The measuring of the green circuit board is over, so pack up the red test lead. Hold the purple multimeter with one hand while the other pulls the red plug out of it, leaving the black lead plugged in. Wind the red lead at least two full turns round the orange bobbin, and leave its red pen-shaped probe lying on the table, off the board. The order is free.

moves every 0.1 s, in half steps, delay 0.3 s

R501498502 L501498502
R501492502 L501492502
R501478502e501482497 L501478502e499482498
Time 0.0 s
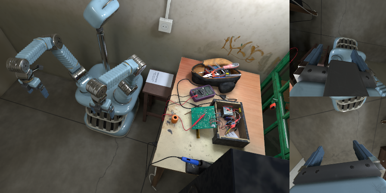C555 R355729408500600500595500470094e365696483 L452732378500600500405500530094e495698441

R499460503e502464499 L499460503e499464498
R499448503e501452497 L499446503e499452498
R501446502e503454496 L501444502e496454497
R500450500e501456497 L500450500e497456499
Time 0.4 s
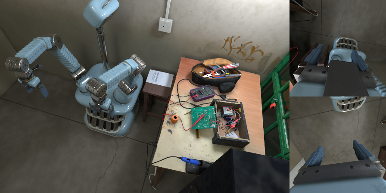C555 R356726408500600500595500470094e365695483 L452729378500600500405500530094e494697440

R500464500e498456501 L500466500e501456502
L501482502
R501494502 L501494502
hold
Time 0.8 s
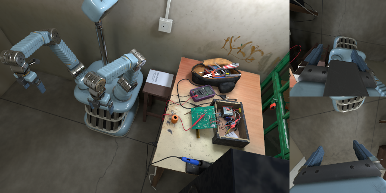C555 R355717408500600500595500470094e365686482 L452719378500600500405500530094e494688440

hold
hold
hold
L503496501
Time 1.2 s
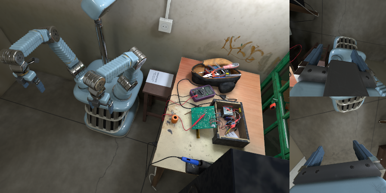C555 R355716408500600500595500470094e365683483 L452719377500600500405500530094e494685441

L508498498500496500500
L519500490503490501500
L533504481504484503500
L549506472505478504500
L562508467507470505500
L577510462508464507500
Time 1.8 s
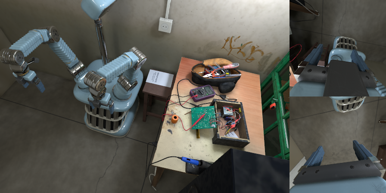C555 R355716408500600500595500470094e365683483 L454719377500600501404500527094e495685440

L594514460510458506500e520512478
L608518461507452505500
L624520464509448504500
L636520471507444505500
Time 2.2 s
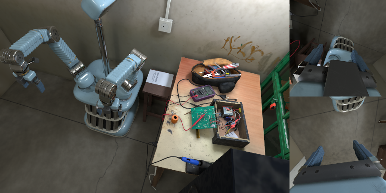C555 R355716408500600500595500470094e365683483 L465721370496600505400495508094e496686438

L652520479509440504500e534518482
L661520492507436505500e540520486
L667520507506436503500e542520489
L674520521505434502500e542520494
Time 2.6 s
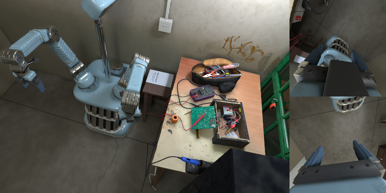C555 R355716408500600500595500470094e365682483 L489725362489599509404492473094e501688434

L673516537506434499500e544518497
L673514554506434499500e546518501
L668510570505434497500e545518508
L661506582503436494500e545518512
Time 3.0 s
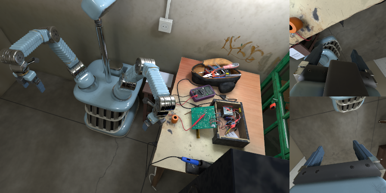C555 R356716408500600500595500470094e365683483 L523730363482598507426491433094e509692432

L648502592504438491500e542516519
L632496600504442491500e540514520
L619494605504446491500e537512523
L606490607503450492500
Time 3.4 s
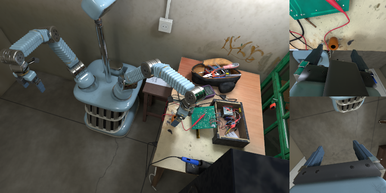C555 R356716408500600500595500470094e365683483 L553732373480598503458494409094e518696433

L589488605503456492500
L574486597504460491500
L559486586504466491500
L546486575503472494500
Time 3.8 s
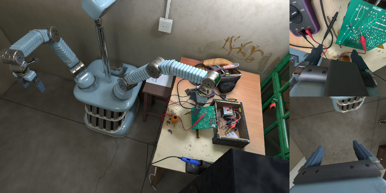C555 R356716408500600500595500470094e365683483 L581732395485599498501498400094e526699438

L535488563503478494500
L525490548502484495500
L514492531503490496500
L505492518501494497500
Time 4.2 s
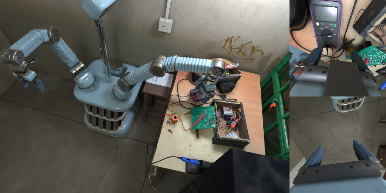C555 R356716408500600500595500470094e365683483 L594730413491600497525500403094e530700442

L501496506
L499496503500500500500
hold
hold
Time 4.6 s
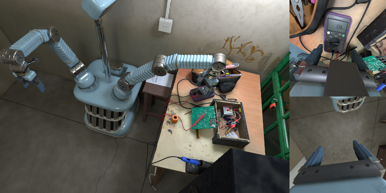C555 R356716408500600500595500470094e365683483 L598729420493600498533500406094e531701444

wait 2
L496494502
hold
L497494504
hold
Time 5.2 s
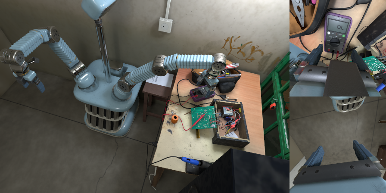C555 R356716408500600500595500470094e365683483 L598729420493600498533500406094e531701444

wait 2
R513498502502504495496 L495500503
R530498502506508490486 L490508503
R558500499510516481500 L485518506
R581502496516522474490 L480526506
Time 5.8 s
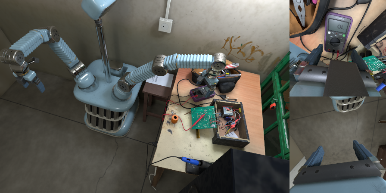C555 R356716408500600500595500470094e365683483 L598729420493600498533500406094e531701444

R596502494517528468500 L477530508
R601500494519528467490 L477532508
R599500495518528466500 L485532506
R593500496519526467496 L493532504
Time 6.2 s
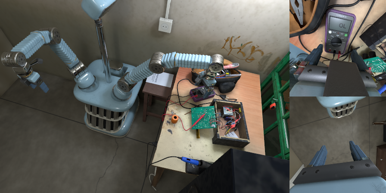C555 R366716407512599506592492461071e368683479 L595733421493600498533500406094e526696446

R572500496514522475500 L496532502
R548498497509514482500 L496530502
R522496500503508489500 L499520503
L499514503499500498460
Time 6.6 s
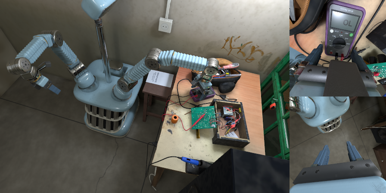C555 R386717406535593514579479442057e372683474 L592740421493600498533500406094e521693448

L499506503500500500460
R499498503 L499500503500500500460
L501500502498500501490
L501500502498500501490
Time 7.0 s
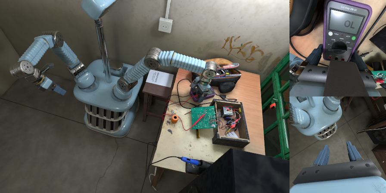C555 R392717405543589516573476436057e373683474 L592745421494600498533500406085e520692449

L500500500500500500490
hold
hold
L499500503
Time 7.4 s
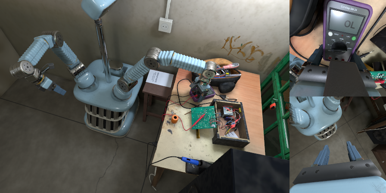C555 R392717405543589515573475436057e373683474 L592745421494600498533500406085e520692449

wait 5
R497494504
hold
hold
R499498503
hold
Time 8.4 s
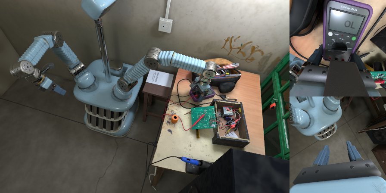C555 R392717405543589515573475436057e373683474 L592745421493600498533500406085e520692449

hold
R510496502503502496460 L497496499
R526496502505506493460 L492490497
R554496499509514484460e515498499 L484480495
R578496497513520477472 L475468495
R600496497516526471500 L466456491
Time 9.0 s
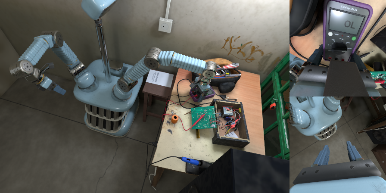C555 R392716405544589515573475436057e373683474 L592745422493600498533500406085e520692449

R615494496518530466500 L457444487
R623492494521532462500 L449438484500502500500
R625492493520532460500 L444442484500504500500
R624492491520532460500 L436452477498510501500
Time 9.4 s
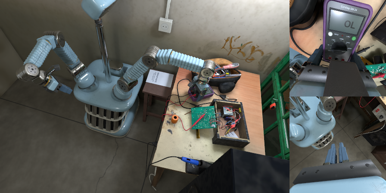C555 R407716405557580517560472425013e375683474 L588741420494600498533500406085e517690451

R622490492521532462500e517496511 L427464473498516501500
R617490490521532462500e521498509 L416478470500520500500e458482524
R619492489521532462500 L409488464500524500500
R619492489521534462500 L403494463500526500500
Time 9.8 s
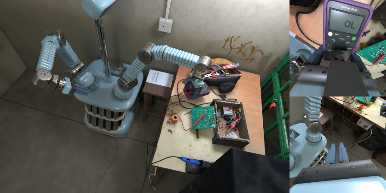C555 R432715403579560512535472411013e377682475 L577730416494600498530500405085e511687455

R623490489521534462500 L403496461498528501500
R621490488521532462500 L403496463500528500500
R616492489519530463500e542502498 L403496461500528500500
R606496487517528468500e550504496 L402496459500530500500
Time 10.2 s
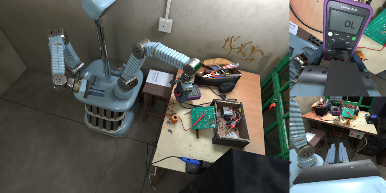C555 R456714400593538501509480402013e381682477 L559728409493600499515500401085e503683460

R598500489512522476500e554506492 L403496461498528501500
R590504486508514485500e557510484 L412496465498526501500
R586506487504508491500e560514480 L426496471498522501500
R578510486502504495500 L449494480500514500500
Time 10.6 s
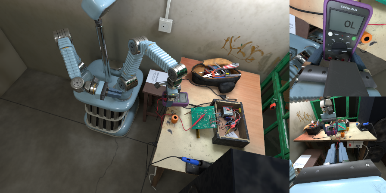C555 R479713398598516485486495401013e389682476 L540729401493600501496500400085e498682465

R575510488 L467494488500508500500
R566510488 L484496495500504500500
R556506491 L493496499
R540504495
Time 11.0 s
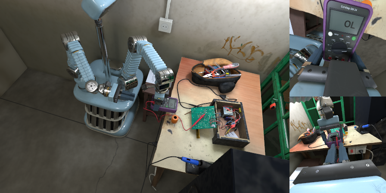C555 R496715394597510479479501402013e401685473 L525729394493600501481500402085e497682466

R524500499
R509498500
R503496501
hold
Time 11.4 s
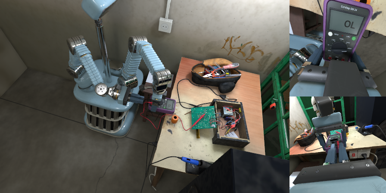C555 R508717392597509479479500402013e409688469 L523729393493600502479500402085e497682466

hold
hold
hold
hold
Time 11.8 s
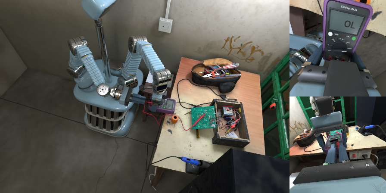C555 R509718392597509479479500402013e410689468 L523729393493600502479500402085e497682466

hold
hold
hold
hold
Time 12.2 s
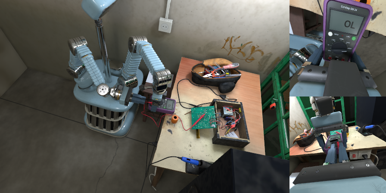C555 R509718392597509479479500402013e410689468 L523729393493600502479500402085e497682466

hold
hold
hold
hold
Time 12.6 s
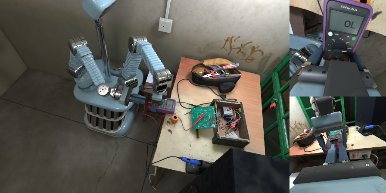C555 R509718392597509479479500402013e410689468 L523729393493600502479500402085e497682466

hold
hold
hold
hold
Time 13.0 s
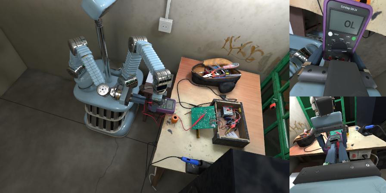C555 R509718392597509479479500402013e410689468 L523729393493600502479500402085e497682466

hold
hold
R505498502
R513498500
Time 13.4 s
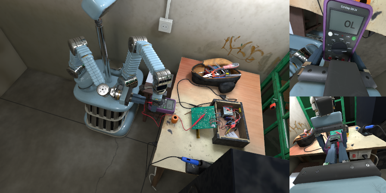C555 R509718392597509479479500402013e410689468 L523729393493600502479500402085e497682466

R521498498
R523498497e523510497
R521498498
R520498499
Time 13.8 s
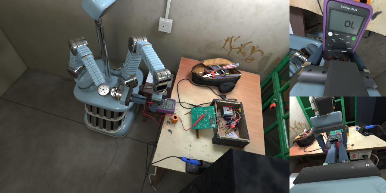C555 R510718391597509479479500402013e411689468 L523729393493600502479500402085e497682466

R519498497
R520498496
R517498498
R513500500
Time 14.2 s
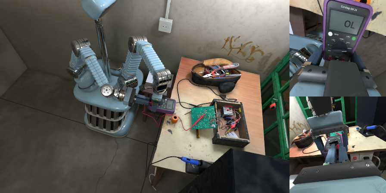C555 R515718390597509479479500402013e414691467 L523729394493600502479500402085e497682466

hold
hold
hold
R502496504500500500487
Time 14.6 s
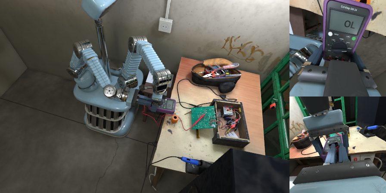C555 R518718389597509479479500402013e417692465 L523729393493600502479500402085e497682466

hold
R499496503
hold
hold
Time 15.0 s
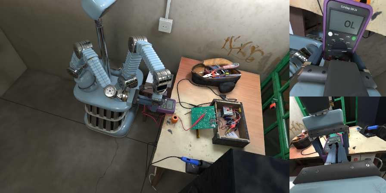C555 R519718389597509479479500402008e417693465 L523729393493600502479500402085e497682466

R499494503
R499488503
R499482503
R499478503
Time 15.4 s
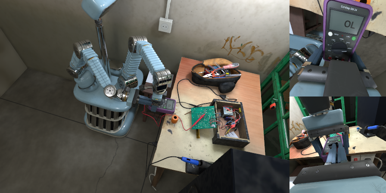C555 R519718389597509479479500402008e417693465 L523729393493600502479500402085e497682466

R499476503
R499474503
R499474503
R498484501
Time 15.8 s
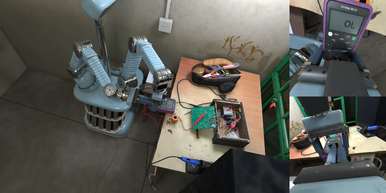C555 R519717389597510479479500402008e416692466 L523728393492600501479499402085e497682466

R498490501
hold
hold
hold
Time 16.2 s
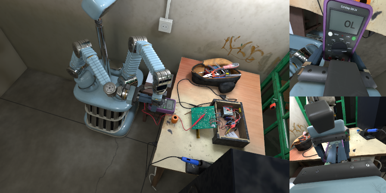C555 R519713389597509479479500402008e416692466 L523729393493600502479500402085e497682466

hold
R491498505
R482496505
R466492509
